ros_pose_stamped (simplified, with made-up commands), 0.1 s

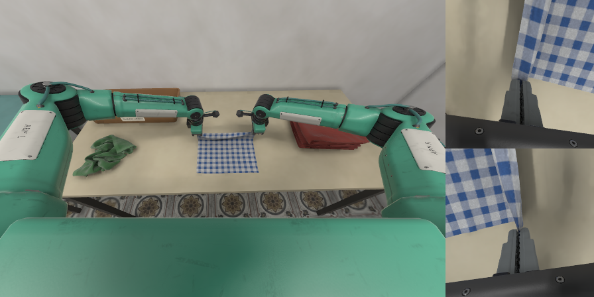R 643 -161 897, 22 1 -98, 98 3 22, 2. L 636 121 895, 21 2 -98, -98 -3 -21, 2. Base. Head 0 55. Camera 129 0 1485, 57 0 -82, 0 -100 0
right_pose: {position: {x: 0.6431, y: -0.1613, z: 0.8975}, orientation: {x: 0.692, y: 0.714, z: 0.079, w: 0.075}}
right_gripper: {position: 0.0024}
left_pose: {position: {x: 0.6363, y: 0.1206, z: 0.8954}, orientation: {x: -0.716, y: 0.690, z: -0.071, w: 0.079}}
left_gripper: {position: 0.0020}
base: {forward: 0.0000, left: 0.0000, turn_left: 0.000}
head: {pan: 0.001, tilt: 0.958}

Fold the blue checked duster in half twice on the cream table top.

right_pose: {position: {x: 0.6181, y: -0.1625, z: 0.9013}, orientation: {x: 0.688, y: 0.710, z: 0.106, w: 0.103}}
right_gripper: {position: 0.0031}
left_pose: {position: {x: 0.6123, y: 0.1193, z: 0.8993}, orientation: {x: -0.712, y: 0.687, z: -0.095, w: 0.109}}
left_gripper: {position: 0.0029}
base: {forward: -0.0001, left: -0.0002, turn_left: 0.000}
